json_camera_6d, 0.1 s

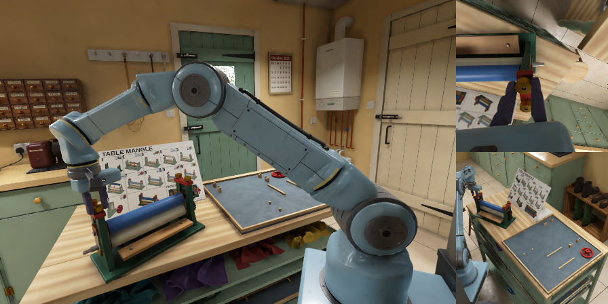R -343 143 541, 6 98 21, -54 21 -82, 25. Base. Camera 1291, -6 -98 -21
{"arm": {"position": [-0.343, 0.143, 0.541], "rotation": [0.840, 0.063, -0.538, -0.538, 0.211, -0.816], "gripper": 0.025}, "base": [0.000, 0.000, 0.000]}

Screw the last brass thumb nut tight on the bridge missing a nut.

{"arm": {"position": [-0.344, 0.143, 0.542], "rotation": [0.821, 0.070, -0.566, -0.567, 0.208, -0.797], "gripper": 0.000}, "base": [0.000, 0.000, 0.000]}
